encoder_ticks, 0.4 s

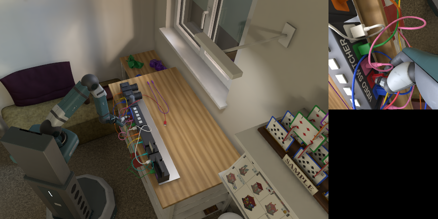R joints 31 54 126 -45 171, 507 -282 840, 89 -43 -14, -17 -4 -98, 0, tips 18 43 122, 16 61 127, 6 44 66. Torso joints 679. Base. Camera -648 -793 2351, 65 13 -75, 25 -97 4
2403,2659,3478,1537,3994,0,18,43,122,16,61,127,6,44,66,679,0,0,2048

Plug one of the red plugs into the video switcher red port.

2404,2647,3468,1577,3993,0,29,78,99,24,17,101,6,44,67,679,0,0,2048
